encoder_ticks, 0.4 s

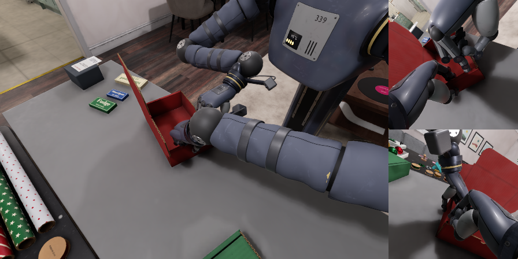R joints 52 24 -84 134 -6 -99 90, 444 13 87, 39 21 -90, 92 0 40, 0, tips 21 44 80, 17 46 124, 6 44 74, -10 40 66, -22 38 60. L joints 87 33 -101 98 102 -45 -30, 503 19 46, 0 3 -100, -6 100 3, 10, tips 14 -37 123, 23 -61 125, 7 -62 124, -10 -43 56, -22 -42 51. Torso joints 593. Base. Camera 644 337 526, -28 -59 -75, -88 47 -5
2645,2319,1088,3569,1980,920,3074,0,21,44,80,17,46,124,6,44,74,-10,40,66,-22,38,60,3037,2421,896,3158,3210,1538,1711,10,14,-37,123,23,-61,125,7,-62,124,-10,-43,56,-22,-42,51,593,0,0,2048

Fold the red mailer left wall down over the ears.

2631,2325,1075,3539,1978,946,3078,0,21,44,81,16,52,126,6,44,75,-10,40,66,-22,38,60,3034,2417,899,3147,3220,1532,1700,0,15,-46,120,23,-55,124,6,-57,123,-10,-43,56,-22,-42,51,592,0,0,2048
